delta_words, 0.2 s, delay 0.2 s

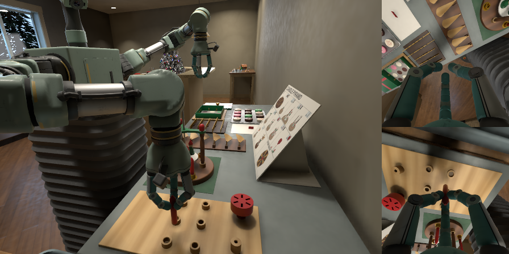R -52 300 358, 1 100 0, -85 1 53, 8, tips 0 -12 146, 10 6 146, -10 6 146. L 46 78 972, 0 100 0, -25 0 -97, 14, tips 0 15 147, 13 -8 147, -13 -8 147. Base. Camera 401, -1 33 94, 100 4 0

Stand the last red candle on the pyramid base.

R right 60 up 34 away 98 ccw 11 close 8t500513493i483490488m518490488 L right 1 down 1 away 1t500500500i500500500m500500500 B500500500
